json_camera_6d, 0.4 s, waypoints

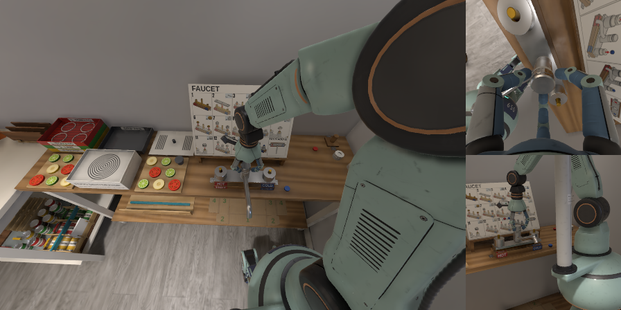R 51 43 636, 0 57 82, 83 -46 32, 45, tips 0 -31 146, 26 15 146, -27 15 146. Base. Camera 689, 0 -57 -82
{"arm": {"position": [0.051, 0.043, 0.636], "rotation": [-0.557, -0.679, 0.479, 0.830, -0.458, 0.317], "gripper": 0.045, "thumb": [0.000, -0.031, 0.146], "index": [0.026, 0.015, 0.146], "middle": [-0.027, 0.015, 0.146]}, "base": [0.000, 0.000, 0.000]}

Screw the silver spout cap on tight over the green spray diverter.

{"arm": {"position": [0.051, 0.043, 0.636], "rotation": [-0.995, -0.084, 0.060, 0.104, -0.815, 0.570], "gripper": 0.045, "thumb": [0.000, -0.030, 0.146], "index": [0.026, 0.015, 0.146], "middle": [-0.026, 0.015, 0.146]}, "base": [0.000, 0.000, 0.000]}
